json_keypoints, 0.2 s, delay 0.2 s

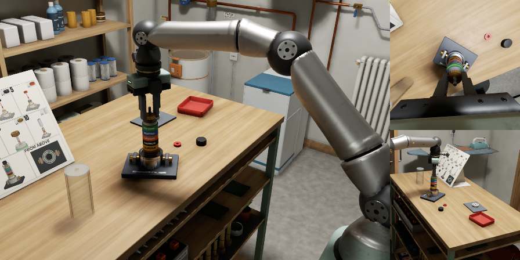R 675 23 181, 0 0 -100, -37 -93 0, 29. Camera 14 778 651, 49 -74 -46, -82 -57 3
{"arm": {"points": [675.0, 23.0, 300.8, 683.9, 45.9, 180.8, 665.7, 0.9, 180.7]}}

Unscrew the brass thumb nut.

{"arm": {"points": [675.0, 23.2, 300.6, 696.9, 45.3, 180.7, 653.2, 1.9, 180.5]}}
